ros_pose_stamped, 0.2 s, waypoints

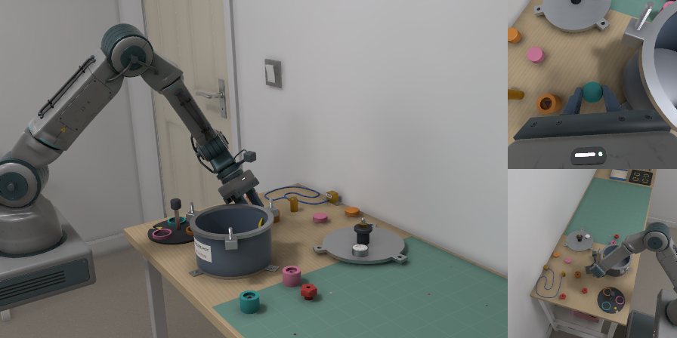R 598 -150 49, 29 -49 -82, -86 -51 0, 39. Camera -119 -1379 645, 48 82 -31, 86 -51 -5
pose: {position: {x: 0.5978, y: -0.1499, z: 0.0487}, orientation: {x: 0.828, y: -0.474, z: 0.262, w: 0.147}}
gripper: {position: 0.0386}

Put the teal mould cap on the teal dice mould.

pose: {position: {x: 0.5817, y: -0.1439, z: 0.0916}, orientation: {x: 0.838, y: -0.456, z: 0.265, w: 0.141}}
gripper: {position: 0.0347}
